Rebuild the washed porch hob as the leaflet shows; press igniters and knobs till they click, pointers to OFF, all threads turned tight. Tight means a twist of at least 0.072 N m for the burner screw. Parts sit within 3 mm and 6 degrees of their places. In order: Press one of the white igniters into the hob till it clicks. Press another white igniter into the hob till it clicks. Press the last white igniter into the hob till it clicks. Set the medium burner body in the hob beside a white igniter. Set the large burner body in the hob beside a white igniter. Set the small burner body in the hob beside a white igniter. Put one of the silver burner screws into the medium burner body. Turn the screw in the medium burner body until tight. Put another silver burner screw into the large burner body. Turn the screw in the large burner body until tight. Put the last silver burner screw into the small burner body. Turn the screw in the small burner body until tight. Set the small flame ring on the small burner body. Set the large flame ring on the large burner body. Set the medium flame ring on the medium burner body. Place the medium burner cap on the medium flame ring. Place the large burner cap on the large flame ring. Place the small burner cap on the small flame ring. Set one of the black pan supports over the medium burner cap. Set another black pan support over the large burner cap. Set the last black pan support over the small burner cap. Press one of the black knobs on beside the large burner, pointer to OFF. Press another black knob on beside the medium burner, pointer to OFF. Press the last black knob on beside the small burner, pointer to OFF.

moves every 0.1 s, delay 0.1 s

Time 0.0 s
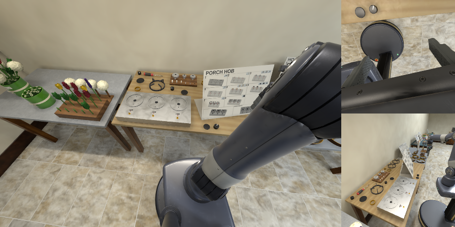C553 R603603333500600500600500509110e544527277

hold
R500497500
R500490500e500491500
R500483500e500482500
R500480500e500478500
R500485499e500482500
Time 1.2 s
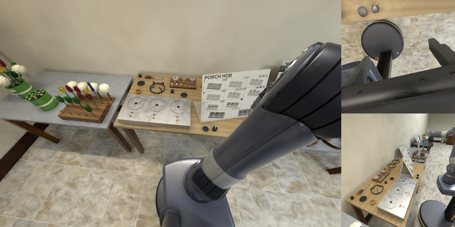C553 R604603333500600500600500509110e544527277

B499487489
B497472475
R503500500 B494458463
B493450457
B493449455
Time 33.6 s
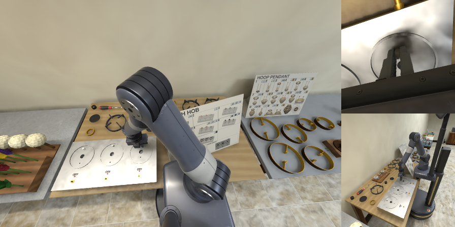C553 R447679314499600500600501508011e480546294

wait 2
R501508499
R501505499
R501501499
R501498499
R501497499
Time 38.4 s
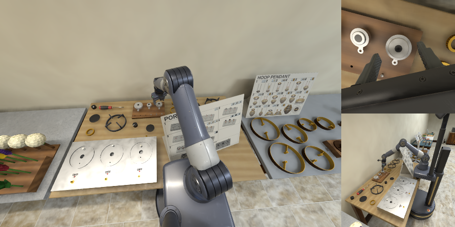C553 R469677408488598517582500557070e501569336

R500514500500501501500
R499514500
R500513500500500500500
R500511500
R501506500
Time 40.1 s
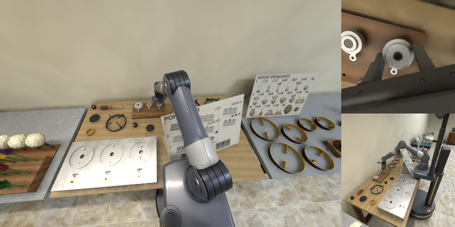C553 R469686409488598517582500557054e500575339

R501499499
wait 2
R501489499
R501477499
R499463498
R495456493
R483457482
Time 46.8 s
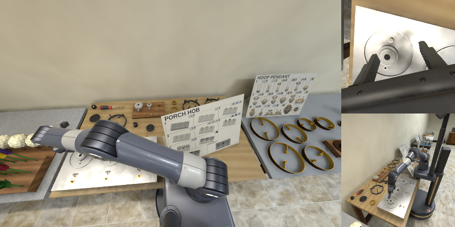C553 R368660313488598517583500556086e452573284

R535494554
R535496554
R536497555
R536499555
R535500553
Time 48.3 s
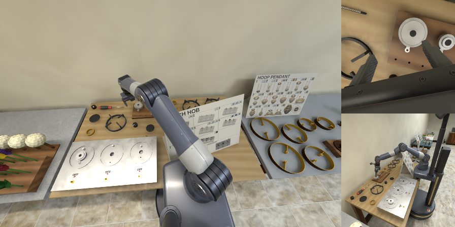C553 R423669400488598517582501557087e479580329

R513525516
R505516505
R502507501
hold
hold
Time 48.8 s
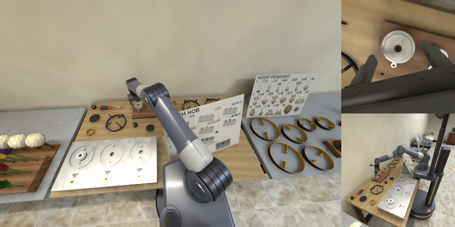C553 R426677405488598517582500557087e480586333

hold
hold
hold
R500499498
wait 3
R501504500
R501510501
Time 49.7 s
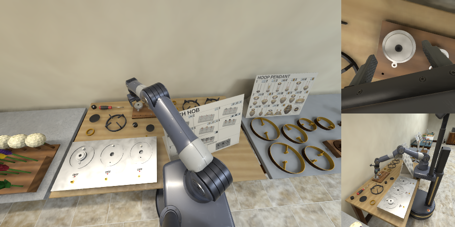C553 R426678405488598517582500557087e479586333

R500515501
R500515501
R500513500
R500510500
R500506500
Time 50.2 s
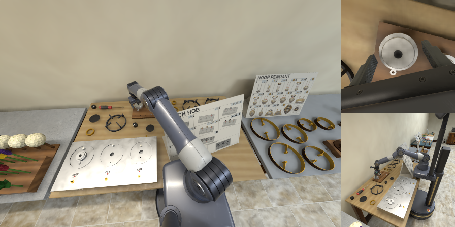C553 R425685405488598517582500557087e478592334

hold
hold
R501499499500500500460
R501499499500500500460
R501499499500500500460
R501498499500500500460
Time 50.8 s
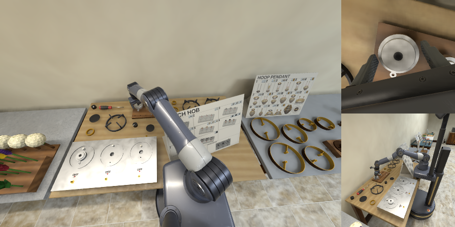C553 R425686405488598517582500557074e478593334

R501498499500500500460
R501498499501500500490
R501498499501500500490
R501498499500500501490
hold
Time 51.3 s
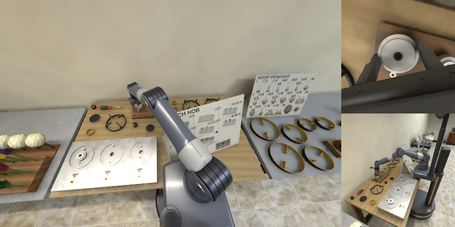C553 R425686405488598517582500557070e478592334

R502498500500500500500
hold
R501499499
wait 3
R501488499
R501475499
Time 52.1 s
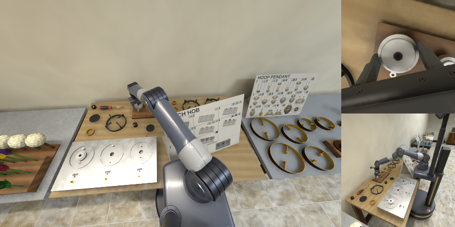C553 R425686405488598517582500557070e478592334

R500459496
R498451490
R495452474
R492461457
R489473444
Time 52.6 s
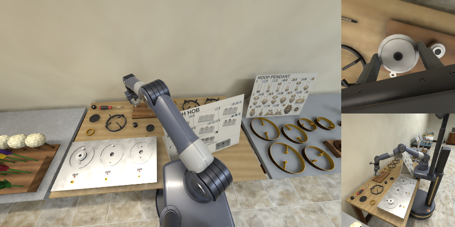C553 R423664397488598517582500557070e480572325

R488483439
R488489438
R488492437
R487493436
R487494437
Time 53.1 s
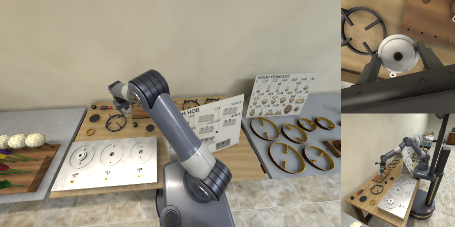C553 R416657365488598518582500557070e478554306

R488496437
R488498436
R487499436
R488500438500500500500
R487503437
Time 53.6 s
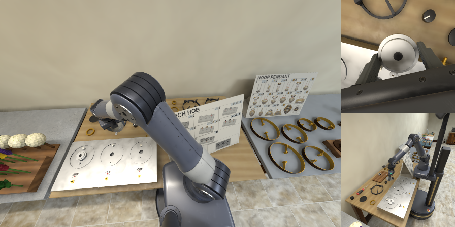C553 R409656330488598518582500557070e476547289

R488507438
R490515447
R492523459
R496525477
R499521492
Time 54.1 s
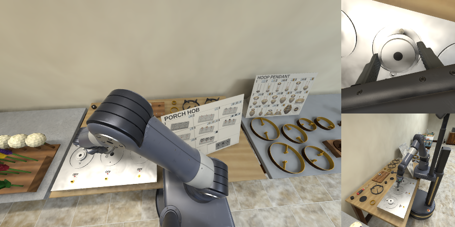C553 R403665303488598518582500557070e469550278

R501512499
R501503500
hold
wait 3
R501499501
hold
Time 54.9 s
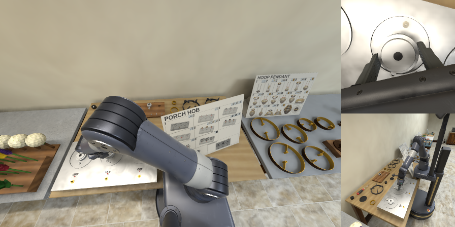C553 R403669302488598517582500557070e468552279

hold
R501499500
hold
R501500500
R501504500
R501507500
R501508500
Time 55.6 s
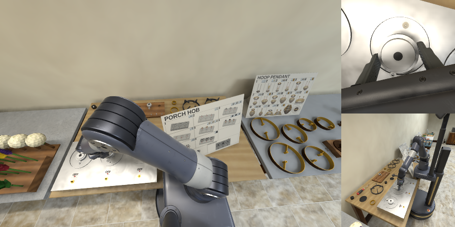C553 R403671302488598517582500557070e467553279

R501507500
R501508500
R501509500
R501509500
R501508500
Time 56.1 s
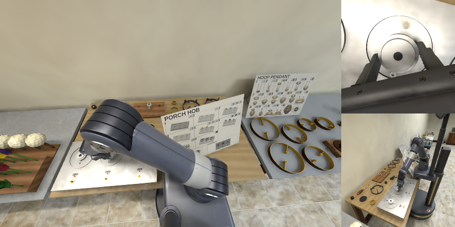C553 R403676302488598517582500557070e464556280

R501504500
hold
R502500500
hold
R501501500500500500510
hold
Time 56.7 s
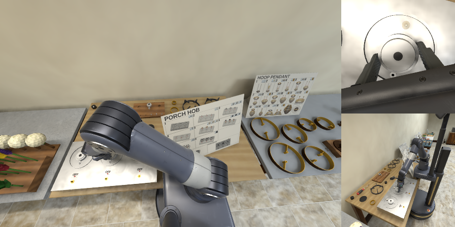C553 R403678302488598517582500557071e464556280

R501500500
hold
R501497500
R501489500
R501480501
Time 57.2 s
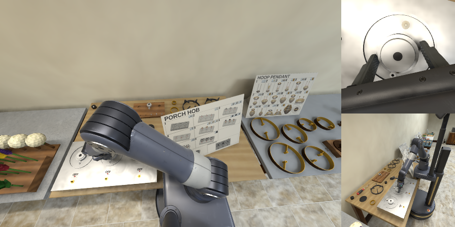C553 R403677302488598517582500557080e465555280

R502471503500501500500
R504466509499502500475
R511470524498503499500
R518477540498505499500
R523485550497507499500
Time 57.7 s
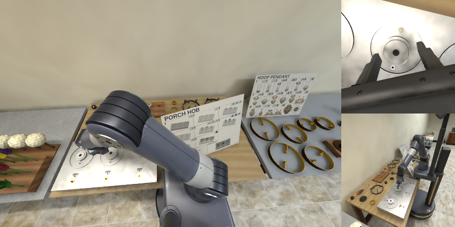C553 R406662310489598516584501554061e474548284

R524491553497507500500
R524495555497507500500
R525497556497507499500
R525499555497508499500
R525500555497508499500
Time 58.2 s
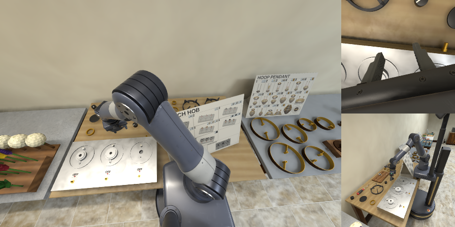C553 R419659339492599511591503542055e480549299

R525501555497508499500
R524502555498508499500
R524503555498509499500
R525504555497509498500
R525505554497508498500
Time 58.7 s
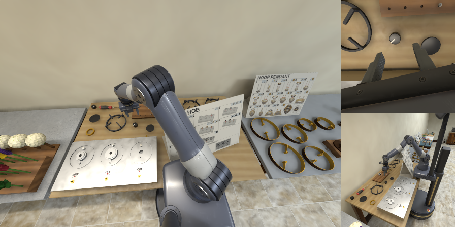C553 R432660369495600506596503527055e484558316

R525507555498507499500
R524510554498507499500
R523514552498507499500
R521521545499507499500
R517527535499505499500
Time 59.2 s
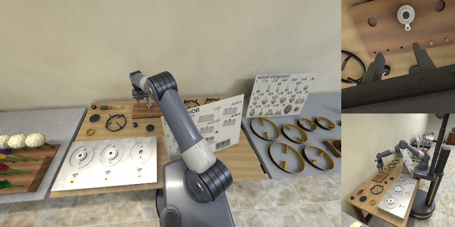C553 R444666399498600501599502513055e488577334

R510526521500503499500
R505520509500502499500
R502510502
hold
hold
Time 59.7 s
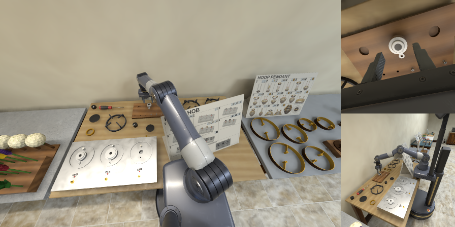C553 R448677407500600500600500509055e488588339

hold
hold
hold
R500498498
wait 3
R501506499500501500500
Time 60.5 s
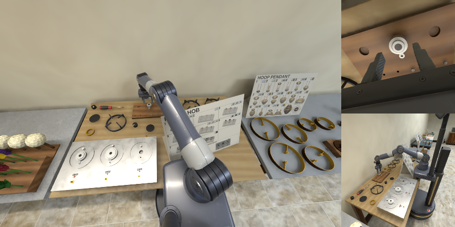C553 R448677407500600500600500509055e488588339

R502512499
R502515499
R501514499
R501514499
R501512499
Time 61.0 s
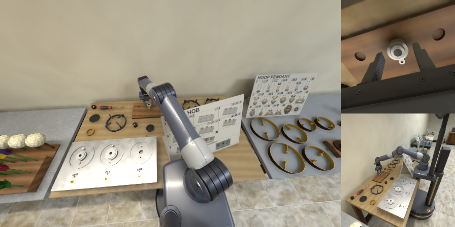C553 R448685407500600500600500508055e487592340

hold
R501501499
R501499499500500501460
R501499499500500501460
R501499499500501500460
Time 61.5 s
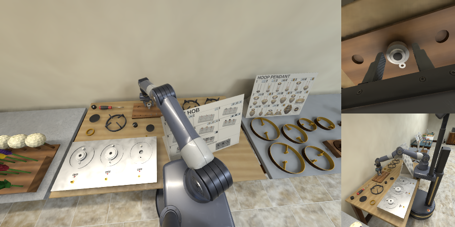C553 R448686407499600500600501508044e487593340

R501499499500501500460
R501499499500500500490
R501499499500499500490
R501499499500500500490
hold
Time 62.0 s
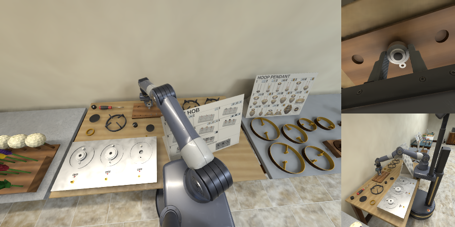C553 R448686407500600500600500507038e487593340

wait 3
R501489500
R500476499
R500461497
R501452491
R501453475
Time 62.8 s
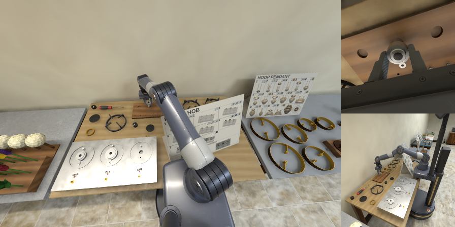C553 R448675406499600500600501507038e488583337

R501462458
R500473446
R501483441
R501488436
R501491435
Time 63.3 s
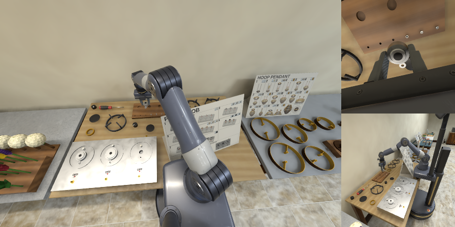C553 R448659381499600500600501507038e491556319

R501494437
R501495437
R501496437
R501498435
R501499436
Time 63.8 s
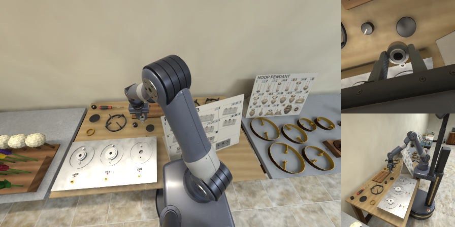C553 R448657346500600500600500507038e493541300

R501500437
R501503438
R500508439
R500516448
R501523461
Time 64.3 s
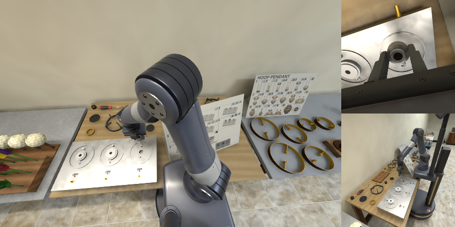C553 R448660313500600500600500507038e493536285

R501525478
R501521493
R501513499
hold
hold
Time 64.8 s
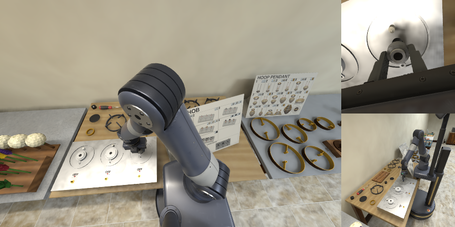C553 R448670304500600500600501507038e487539286

hold
hold
hold
R501500501
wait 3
R501503500501500500500
